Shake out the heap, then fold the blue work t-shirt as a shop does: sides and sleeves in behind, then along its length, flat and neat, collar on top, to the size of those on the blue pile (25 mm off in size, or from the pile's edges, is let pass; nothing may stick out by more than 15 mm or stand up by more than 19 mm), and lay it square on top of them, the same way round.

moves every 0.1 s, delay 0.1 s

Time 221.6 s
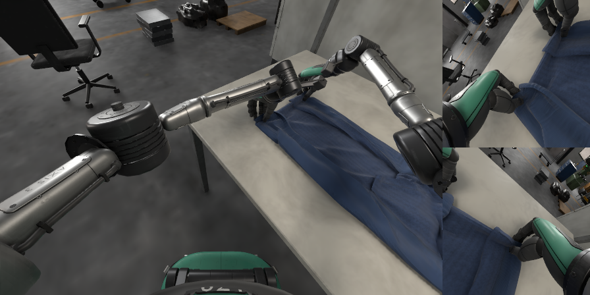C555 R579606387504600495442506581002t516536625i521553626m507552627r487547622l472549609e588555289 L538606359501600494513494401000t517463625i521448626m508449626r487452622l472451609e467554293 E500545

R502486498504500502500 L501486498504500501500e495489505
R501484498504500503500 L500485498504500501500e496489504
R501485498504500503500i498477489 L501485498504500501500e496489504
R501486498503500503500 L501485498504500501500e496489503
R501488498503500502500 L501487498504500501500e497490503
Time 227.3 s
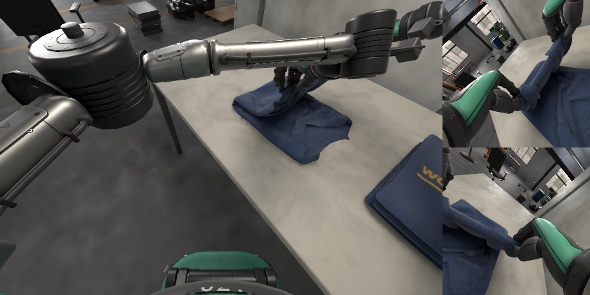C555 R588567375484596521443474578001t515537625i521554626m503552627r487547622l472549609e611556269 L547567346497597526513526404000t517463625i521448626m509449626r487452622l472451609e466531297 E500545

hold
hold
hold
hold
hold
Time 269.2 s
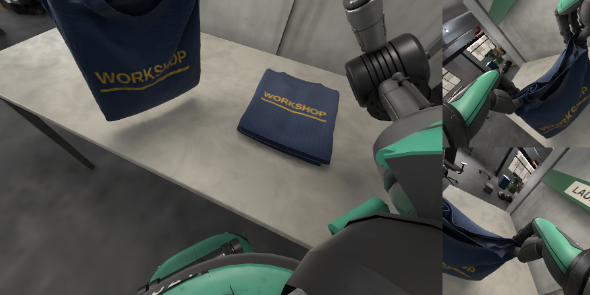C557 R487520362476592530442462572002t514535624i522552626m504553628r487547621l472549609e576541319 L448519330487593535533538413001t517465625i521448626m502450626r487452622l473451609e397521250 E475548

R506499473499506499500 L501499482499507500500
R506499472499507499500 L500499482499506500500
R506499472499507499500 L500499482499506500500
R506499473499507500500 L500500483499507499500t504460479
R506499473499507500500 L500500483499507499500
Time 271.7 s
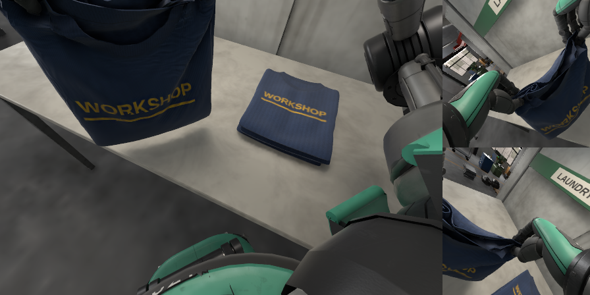C557 R494520333485594531460465585002t514536624i522552626m504553628r487547621l472549609e578532320 L449519312496594534510535407001t517465625i521448626m502450626r487453622l473451609e388525236 E475548

hold
hold
hold
hold
hold
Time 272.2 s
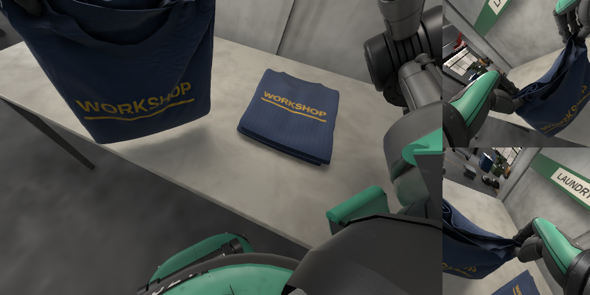C557 R494520333485594531460465585002t514536624i522552626m504553628r487547621l472549609e578532320 L449519312496594534510535407001t517465625i521448626m502450626r487453622l473451609e388525236 E475548

hold
hold
R500497500 L499497499500499500500
R501495500e503493499 L498495499
R501494501e506490498 L498494499500498500500
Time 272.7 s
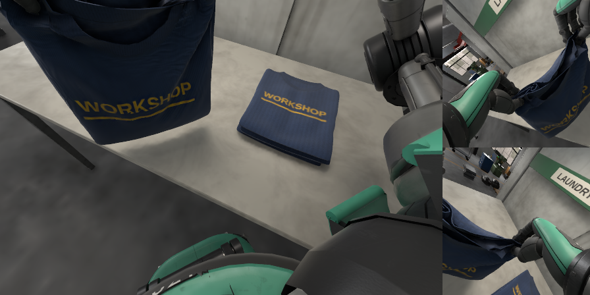C557 R494519333485594531460465585002t514536624i522552626m504553628r487547621l472549609e578532320 L449519312496594534511535407001t517465625i521448626m502450626r487453622l473451609e388525236 E475548

R502494501500500499500e506490498 L498495499
R502494501e505490498 L499495500500498500500
R501494501e505490498 L498495500500498500500
R501494501e504491498 L498495499500498500500
R502494501500499500500e503494498 L498495499500498500500
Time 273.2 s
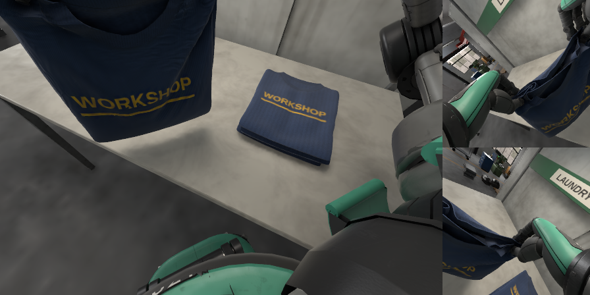C557 R495517334486594531460466585002t514536624i522552626m504553628r487547621l472549609e580527319 L448517312495594534514534407001t517465625i521448626m502450626r487453622l473451609e388523237 E475548

Re503496498 L499496499
hold
hold
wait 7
E509495
E531481
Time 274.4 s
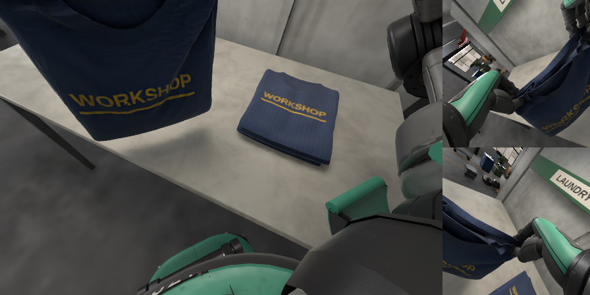C557 R495516334486594531459466585002t514535624i522552626m504553628r487547621l472549609e581526318 L447516311494594534515534407001t517465625i521448626m502450626r487453622l473451609e388523237 E475548

E558464
E575453
E570456
hold
hold
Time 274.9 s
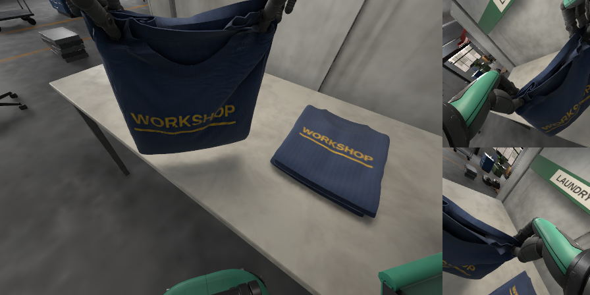C549 R521518330494594534481466592002t514535624i522552626m504553628r487547621l472549609e601528294 L469518320503594534492534406001t517465625i521448626m502450626r487453622l473451609e394525262 E489539

hold
hold
hold
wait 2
B500500498
B500501492
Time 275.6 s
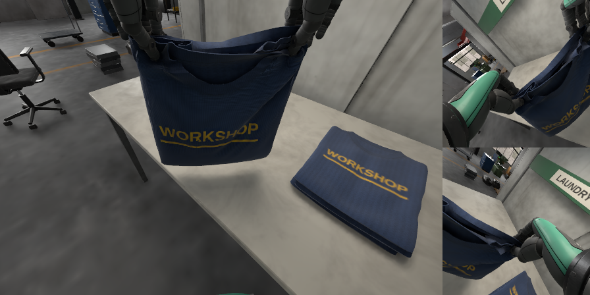C546 R529519328496594534489466593002t514535624i522552626m504553628r487547621l472549609e606529285 L477519322506594534485534407001t517465625i521448626m502450626r487453622l473451609e397526270 E494536

B501502482
B501504470
B502506459
B502507449
B503508440
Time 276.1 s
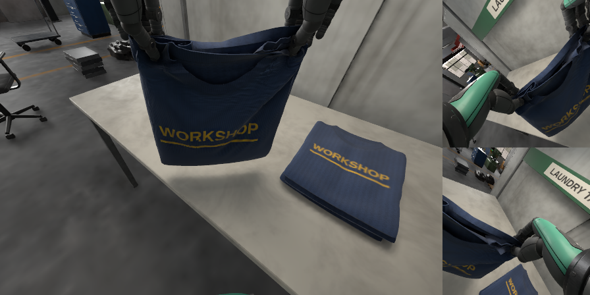C546 R529519328496594534489466593002t514536624i522552626m504553628r487547621l472549609e605529287 L477519322506594534485534407001t517465625i521448626m502450626r487453622l473451609e396526268 E494536

B503509432
B504510425
B504510419
B505510416
B504511414
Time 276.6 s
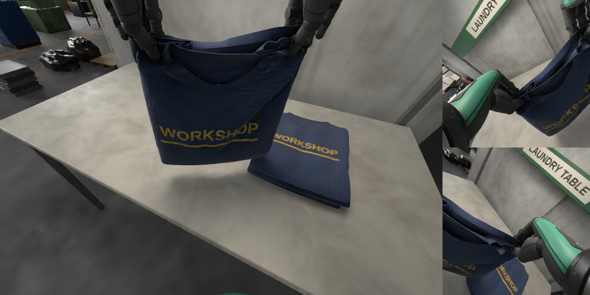C546 R529519328496594534489466593002t513536624i522552626m504553628r487547621l472549609e604529288 L477519322506594534485534407001t518465625i521448626m502451626r487453622l473451609e396526267 E494536

B504511414
B504511414
R500499499 B505511417
B504511421
B503509428
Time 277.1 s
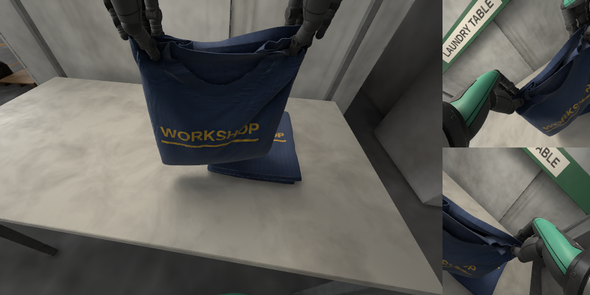C546 R529519328496594534489466593002t513536624i522552626m504553628r487547621l472549609e604530288 L477519322506594534485534407000t518465625i521448626m502451626r487453622l473451609e396526267 E494536

B503508435
B503507443
B502507452
B502505463
Rt507539481 B501503474
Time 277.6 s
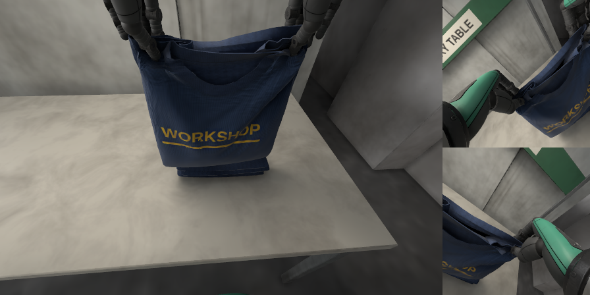C546 R529520328496594534489466593002t513536624i521552626m504553628r487547621l472549609e605530286 L477519322506594534485534407000t518465625i521448626m502451626r487453622l473451609e396526269 E494536

B501502486
hold
hold
hold
hold
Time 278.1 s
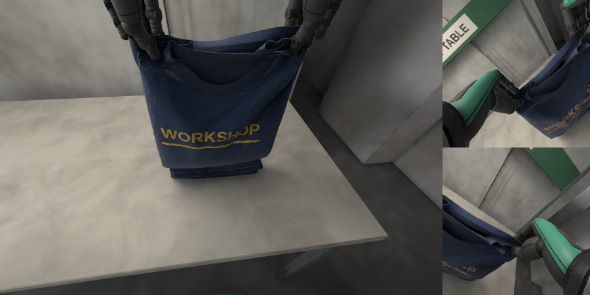C546 R529519328496594534489466593002t512536624i522552626m504553628r487547621l472549609e606530285 L477519322506594534485534407000t519465625i521448626m502451626r487453622l473451609e397526270 E494536

hold
hold
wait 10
R500506501 L500506501499500500500
R500512502499500500500 L501512502
R501516503498500500500 L501516502498499501500
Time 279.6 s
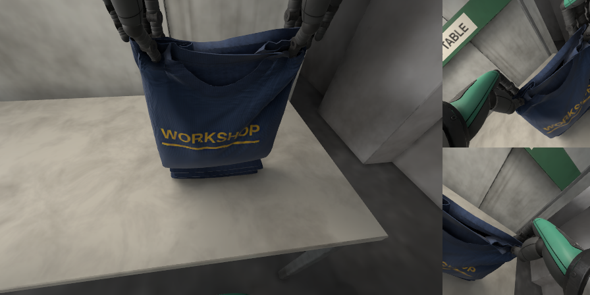C546 R529521328496594534489466593002t512536624i522552626m504554628r487547621l472549609e606530285 L477521322506594533485534407000t519465625i521448626m502451626r487453622l473451609e397527270 E494536

R501515504498500500500 L501515502
R501515504498500500500 L501515502498499500500
R500515503 L500515503498500500500
R500512505499500500500 L499512505
R499509507499500500500 L499509507499500500500
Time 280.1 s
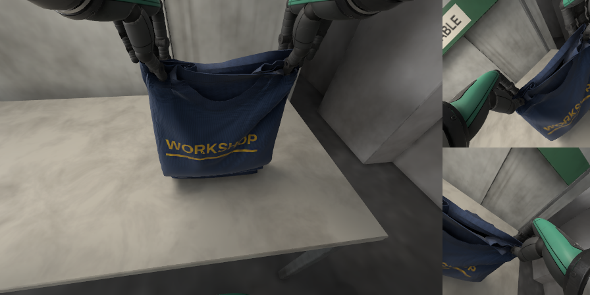C546 R530529330496595531489469594002t512536624i522552626m504553628r487547621l472549609e608534283 L477529324505595530485531406000t519465625i521448626m502451626r487453622l473451609e396530270 E494536

R499507509499500500500 L499507508499500500500
R499507509498500500500 L499507509
R499507510 L499507510498500501500
R499507512498500499500 L499507512
R498507512498500499500 L499507513498500500500
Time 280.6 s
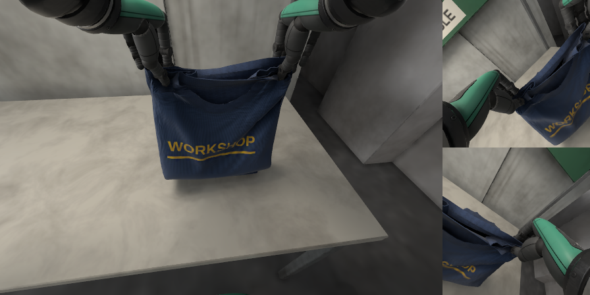C546 R529533335496596528488471595002t512536624i522552626m504553628r487547621l472549609e607536284 L477533328504596528485528405000t519465625i521448626m502451626r487453622l473451609e397533271 E494536

R499506513497500500500 L498507513498500500500
R499506513498500500500 L498507512497500500500
R499507513498500500500 L499507512497500501500
R498508513498500500500 L499507513
R498508513498500500500 L499508514498500501500
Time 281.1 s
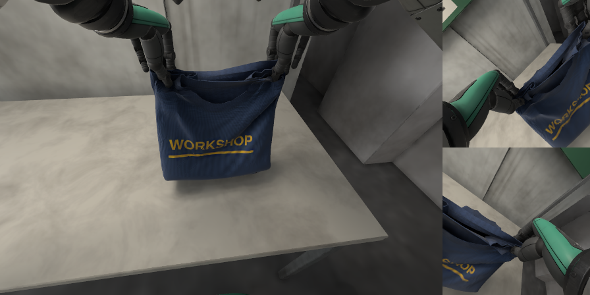C546 R528536341497597524488476596002t512536624i522552626m504553628r487547621l472549609e605537285 L476537334504597524485524404000t518465625i521448626m502451626r487453622l473451609e398534272 E494536

R498509514498500500500 L498509514498500500500
R498509514498500499500 L498509514498500500500
R499509514497500499500 L498508514498500500500
R499508514 L498508514498500500500e504499503
R499508514498500500500 L498509514497500501500
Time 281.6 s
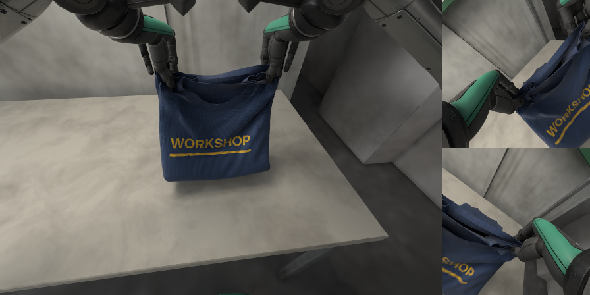C546 R527541348498598519488480597002t512536624i522552626m504553628r487547621l472549609e603539288 L475541342503598520485520403000t518465625i521448626m502451626r487453622l473451609e400536273 E494536

R498509513498500500500 L498509513
R498509513497500500500e496500503 L499509513498500500500
R499509513 L498509513498500500500
R499509512498500500500 L498509513497500500500
R499510512498500500500 L499510512
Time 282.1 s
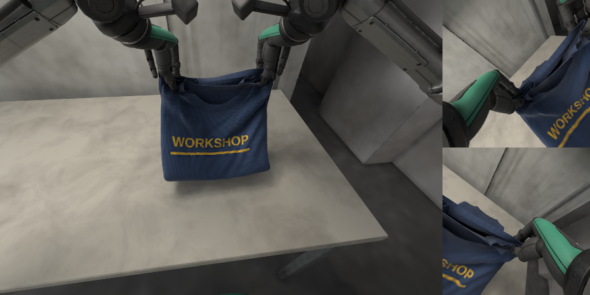C546 R527546355498599516488484598002t512536624i522552626m504553628r487547621l472549609e600540289 L474546348503599516485516402000t518465625i521448626m502451626r487453622l473451609e402537275 E494536

R498510512497500500500 L499510512498500501500
R498509513 L498509512498500501500
R499509512498500500500 L498509512498500500500
R499509512498500499500 L498509512498500500500
R499509512497500499500 L499509512498500501500
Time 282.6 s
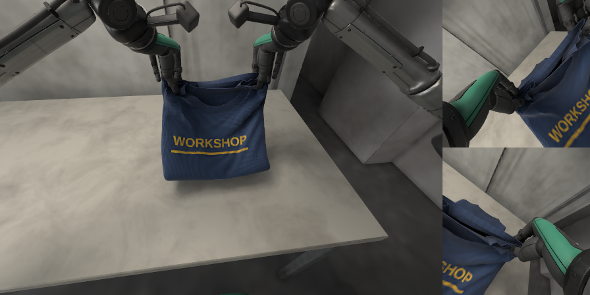C546 R526551361498599511488489599002t512536624i522552626m504553628r487547621l472549609e597541291 L473551354502599511485512402000t518465625i521448626m502451626r487453622l473451609e404538277 E494536

R498509512 L499509512497500501500
R499510512498500500500 L499510512
R499510511498500500500 L498510511498500500500
R499509510498501500500 L499510510498500500500
R499509509498501500500 L499509509497500500500
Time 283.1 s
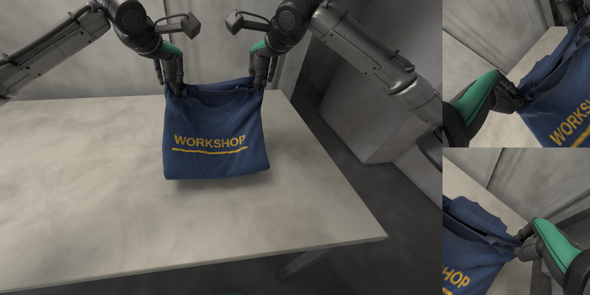C546 R525556367499600507487493599002t512536624i522552626m504553628r487547621l472549609e594542293 L473556360501600507484507401000t518465625i521448626m502451626r487453622l473451609e407539279 E494536

R499509509498500500500 L498509509498500501500
R499509510497500500500 L499509510498500501500
R499509510t507539480 L499510510498500501500
R499509509498500499500 L499509509498500500500
R499506506 L499505506
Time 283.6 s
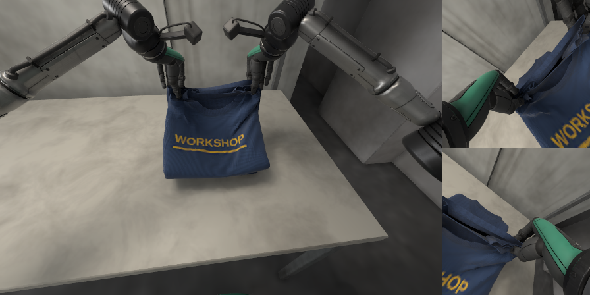C546 R524561372499600503488497599002t512536624i522552626m504553628r487547621l472549609e590543295 L472561365500600503484503401000t518465625i521448626m502451626r487453622l473451609e411540281 E494536

hold
hold
L500499499
hold
hold
hold
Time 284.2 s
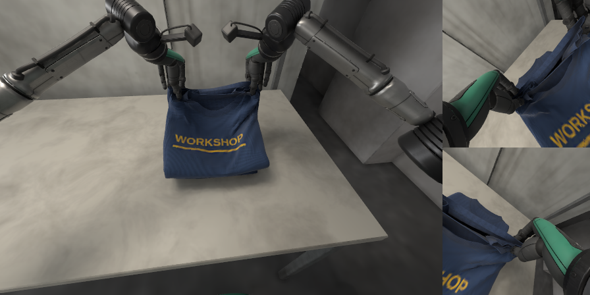C546 R524562373500600502488498599002t512536624i522552626m504553628r487547621l472549609e589544296 L472562366500600502484502401000t518465625i521448626m502451626r487453622l473451609e412541281 E494536

L500500500
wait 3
L500499500
R501500499 L500499499
R501499497 L501499497 B502500500
R501499494 L501500495 B505500500
R501499492 L502500493 B508500500
R502501490499500500500 L502501491499500500500 B511500501
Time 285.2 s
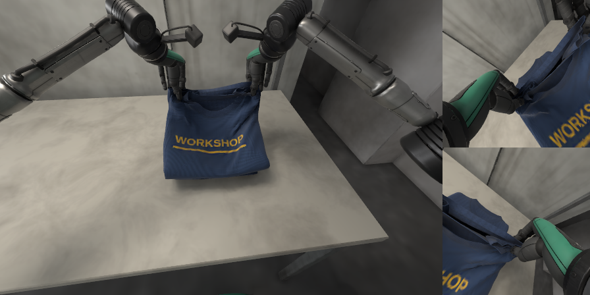C546 R525562372500600503488498599002t512536624i522552626m504553628r487547621l472549609e590544295 L472562365500600503484503401000t518465625i521448626m502451626r487453622l473451609e411541281 E494536

R503501488 L503500488e494498497 B513500501
R503500486e511498494 L503499486 B514500502
R503499485 L503499485 B515500502
R503498483500501500500 L503499483 B516500502
R504499482 L503500483 B517500502
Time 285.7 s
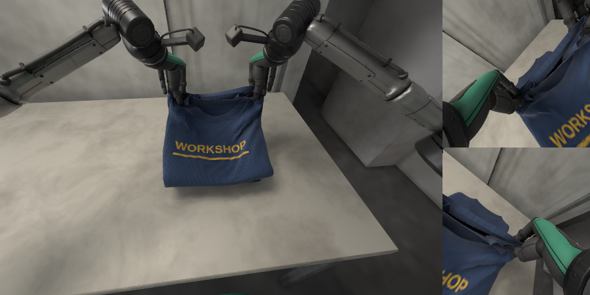C546 R526562365500600502488498599002t512536624i522552626m504553628r487547621l472549609e594544292 L474562359501600502484502401000t518465625i521448626m502451626r487453622l473451609e409541279 E494536

R504500484 L503500485499501500500 B516500502
R504500485 L504500485 B516500502
R503500485 L503499485 B515500501
R503499486 L503499486 B513500501
R502499488 L502499489 B511500501
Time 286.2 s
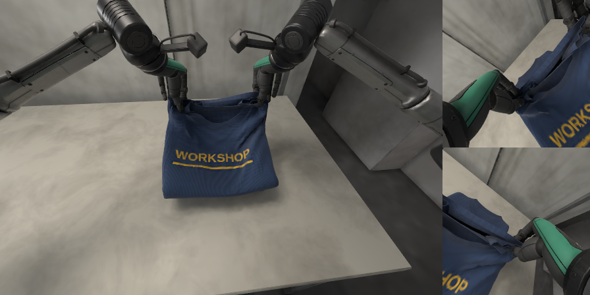C546 R528562357500600502489498599002t512536624i522552626m504553628r487547621l472549609e599545289 L475562351501600502484502401000t518465625i521448626m502451626r487453622l473451609e406542277 E494536

R502499491 L502499491 B509500501
R501498493 L501498494 B506500501
R501499496 L501500497 B503500500
hold
L500499498
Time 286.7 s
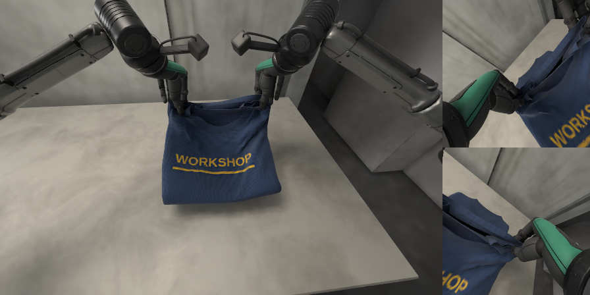C546 R529562353500600502489498599002t512536624i522552626m504553628r487547621l472549609e601545288 L476562348501600501484501401000t518465625i521448626m502451626r487453622l473451609e405542276 E494536

L500499499
hold
hold
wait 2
R499503504499500500500 L499503504499500500500
R498507509497500500500 L498507509497500501500
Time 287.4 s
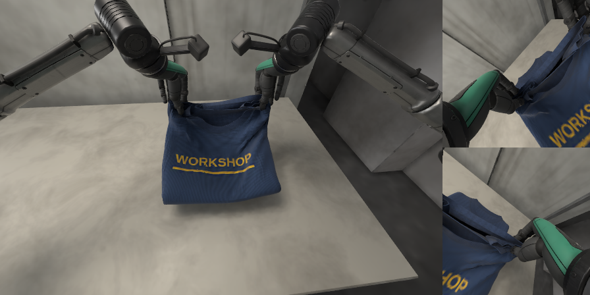C546 R529562354500600502489498599002t512536624i522552626m504553628r487547621l472549609e601545288 L476562348501600501484501401000t518465625i521448626m502451626r487453622l473451609e405542277 E494536

R498511513496500500500 L497511512496500501500
R498511513496500500500 L497510513497500501500
R498510512497500499500 L497510512497499500500
R498509512497500499500 L498509512497499501500
R498509512497500500500 L498509512497499501500
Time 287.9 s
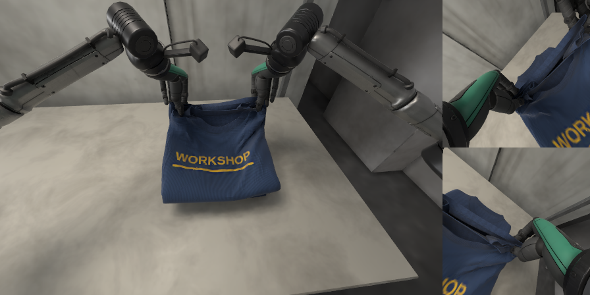C546 R527567359501600495488505599002t513536624i522552626m504553628r487547621l472549609e597546290 L475567354500600495484495401000t518465625i521448626m502451626r487453622l473451609e407543279 E494536

R498510512497500500500 L497509512497500501500
R498510512497500500500 L497510512497500500500
R498510512497500500500 L497510512497500501500
R498510512496500499500 L498511512496499501500
R498511512496500499500 L498511512496499501500
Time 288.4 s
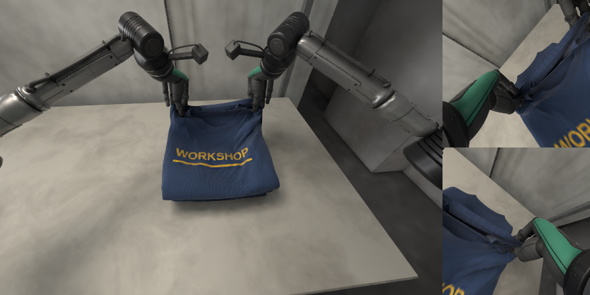C546 R526572365501599489488511599002t513536624i522552626m504553628r487547621l472549609e592547293 L474572360498599489485489402000t518465625i521448626m502451626r487453622l473451609e412544281 E494536

R498512512496500499500 L498512512496499500500
R498512512496501500500 L497513512496500501500
R498512511496501500500 L498513511496499501500
R498512511496500500500 L498512511496499501500
R498513511496500499500 L498512512496499501500
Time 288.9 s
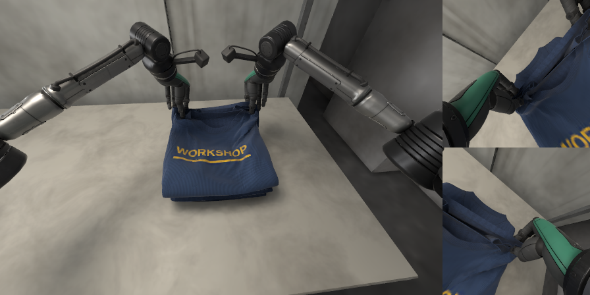C546 R525578371502598482489518598002t513536624i522552626m504553628r487547621l472549609e586548296 L473579365498598482487482403000t518465625i521448626m502451626r487453622l473451609e418544284 E494536

R498512512496500499500 L497512512496500501500
R498512511496500499500 L498512511496500500500
R498511510496500500500 L499511509497499500500
R499511509496500500500 L499511509497499501500
R499511508497500500500 L498511509496499501500
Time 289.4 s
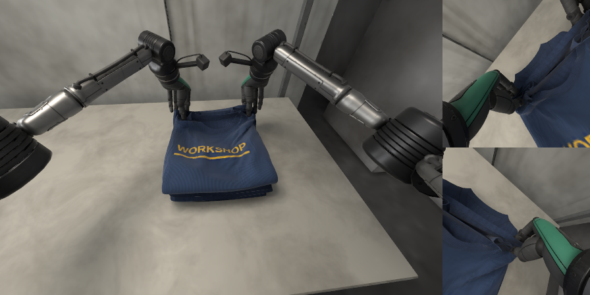C546 R524585376503597474489526596002t513536624i521552626m504553628r487547621l472549609e578548299 L472585370497597475488475404000t518465625i521448626m502452626r487453622l473451609e425544287 E494536

R499512508497500499500 L498511509496499501500
R499511508496500499500 L499511508497499501500
R499507505 L499507505
hold
L499499500500500500500
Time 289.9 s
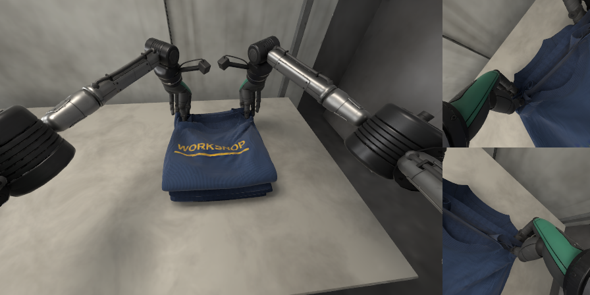C546 R524590380504595469489531594002t513536624i521552626m504553628r487547621l472549609e571547301 L471590374496595469489469406000t519465625i521448626m502452626r487453622l473451609e433544289 E494536

hold
hold
hold
hold
R500499500
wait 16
L500500500
R500502501499500500500 L500502501499500500500
